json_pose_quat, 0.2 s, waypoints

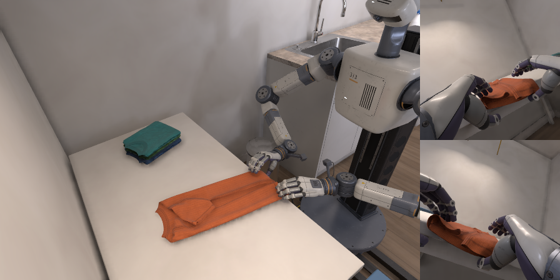R 550 -30 787, 79 41 -45, 50 -1 87, 71, tips 15 3 125, 21 89 126, 4 89 126, -12 89 122, -28 91 109. L 514 84 784, 67 -43 -60, -67 1 -75, 54, tips 15 -13 124, 21 -81 126, 4 -81 125, -12 -81 122, -28 -84 110. Base. Camera 995 637 1567, -27 -76 -59, -92 39 -8
{"right": {"position": [0.550, -0.030, 0.787], "rotation": [0.217, 0.529, 0.669, 0.475], "gripper": 0.071, "thumb": [0.015, 0.003, 0.125], "index": [0.021, 0.089, 0.126], "middle": [0.004, 0.089, 0.126], "ring": [-0.012, 0.089, 0.122], "little": [-0.028, 0.091, 0.109]}, "left": {"position": [0.514, 0.084, 0.784], "rotation": [0.140, -0.561, 0.698, -0.422], "gripper": 0.054, "thumb": [0.015, -0.013, 0.124], "index": [0.021, -0.081, 0.126], "middle": [0.004, -0.081, 0.125], "ring": [-0.012, -0.081, 0.122], "little": [-0.028, -0.084, 0.110]}, "base": [0.000, 0.000, 0.000]}

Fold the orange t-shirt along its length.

{"right": {"position": [0.537, -0.029, 0.797], "gripper": 0.057, "thumb": [0.015, 0.008, 0.125], "index": [0.021, 0.080, 0.126], "middle": [0.004, 0.080, 0.126], "ring": [-0.012, 0.080, 0.122], "little": [-0.027, 0.086, 0.109]}, "left": {"position": [0.528, 0.085, 0.784], "rotation": [0.135, -0.564, 0.699, -0.419], "gripper": 0.053, "thumb": [0.015, -0.012, 0.124], "middle": [0.004, -0.080, 0.125], "little": [-0.028, -0.083, 0.110]}}
